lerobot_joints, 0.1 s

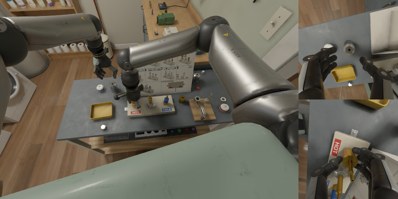R joints 90 16 -105 101 -74 -5 161, 476 -33 80, 4 1 -100, 97 23 4, 37, tips 0 -24 145, 23 18 145, 0 30 147, -23 19 145. L joints 104 1 -131 56 -61 33 -147, 672 82 142, 1 0 -100, -44 -90 0, 58, tips 0 39 145, 23 -37 146, 0 -37 147, -23 -37 146. Torso joints 758. Base. Head -16 58. Camera 123 -19 670, 51 -15 -85, -27 -96 0
{"right_j1.pos": 90.3, "right_j2.pos": 16.2, "right_j3.pos": -105.3, "right_j4.pos": 101.4, "right_j5.pos": -74.1, "right_j6.pos": -5.3, "right_j7.pos": 161.4, "right_grip.pos": 29, "right_thumb_x.pos": 0.0, "right_thumb_y.pos": -24.1, "right_thumb_z.pos": 144.8, "right_index_x.pos": 23.0, "right_index_y.pos": 18.2, "right_index_z.pos": 144.9, "right_middle_x.pos": 0.0, "right_middle_y.pos": 30.3, "right_middle_z.pos": 146.8, "right_ring_x.pos": -23.0, "right_ring_y.pos": 18.6, "right_ring_z.pos": 145.5, "left_j1.pos": 103.7, "left_j2.pos": 1.3, "left_j3.pos": -131.1, "left_j4.pos": 56.0, "left_j5.pos": -61.1, "left_j6.pos": 32.8, "left_j7.pos": -147.5, "left_grip.pos": 46, "left_thumb_x.pos": 0.0, "left_thumb_y.pos": 38.9, "left_thumb_z.pos": 145.2, "left_index_x.pos": 23.0, "left_index_y.pos": -37.2, "left_index_z.pos": 146.5, "left_middle_x.pos": 0.0, "left_middle_y.pos": -37.0, "left_middle_z.pos": 146.6, "left_ring_x.pos": -23.0, "left_ring_y.pos": -37.2, "left_ring_z.pos": 146.5, "t1.pos": 758.3, "forward.pos": 0.0, "left.pos": 0.0, "turn_left.pos": 0.0, "pan.pos": -16.0, "tilt.pos": 58.0}

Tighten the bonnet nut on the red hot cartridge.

{"right_j1.pos": 90.8, "right_j2.pos": 16.3, "right_j3.pos": -105.9, "right_j4.pos": 101.6, "right_j5.pos": -73.3, "right_j6.pos": -5.1, "right_j7.pos": 154.0, "right_grip.pos": 39, "right_thumb_x.pos": 0.0, "right_thumb_y.pos": -31.9, "right_thumb_z.pos": 144.8, "right_index_x.pos": 23.0, "right_index_y.pos": 28.3, "right_index_z.pos": 145.9, "right_middle_x.pos": 0.0, "right_middle_y.pos": 34.5, "right_middle_z.pos": 146.8, "right_ring_x.pos": -23.0, "right_ring_y.pos": 28.2, "right_ring_z.pos": 146.4, "left_j1.pos": 103.7, "left_j2.pos": 1.3, "left_j3.pos": -131.0, "left_j4.pos": 56.1, "left_j5.pos": -61.1, "left_j6.pos": 32.8, "left_j7.pos": -147.5, "left_grip.pos": 46, "left_thumb_x.pos": 0.0, "left_thumb_y.pos": 39.3, "left_thumb_z.pos": 145.2, "left_index_x.pos": 23.0, "left_index_y.pos": -37.4, "left_index_z.pos": 146.2, "left_middle_x.pos": 0.0, "left_middle_y.pos": -36.6, "left_middle_z.pos": 146.8, "left_ring_x.pos": -23.0, "left_ring_y.pos": -37.4, "left_ring_z.pos": 146.2, "t1.pos": 758.4, "forward.pos": 0.1, "left.pos": 0.0, "turn_left.pos": 0.0, "pan.pos": -15.8, "tilt.pos": 58.0}
